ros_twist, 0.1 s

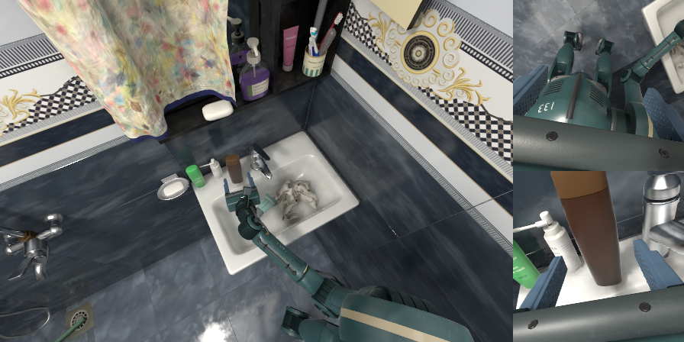R 477 -530 901, 53 -80 -28, -84 -55 1, 78. L 287 -33 1409, 0 0 -100, 0 -100 0, 110. Camera 270 -202 1672, 17 -44 -88, -95 -30 -3

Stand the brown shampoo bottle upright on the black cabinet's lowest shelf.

right_twist: {linear: {x: 0.061, y: -0.107, z: -0.020}, angular: {x: 0.00, y: 0.00, z: 0.00}}
right_gripper: {position: 0.078}
left_twist: {linear: {x: 0.000, y: 0.000, z: 0.000}, angular: {x: 0.00, y: 0.00, z: 0.00}}
left_gripper: {position: 0.110}
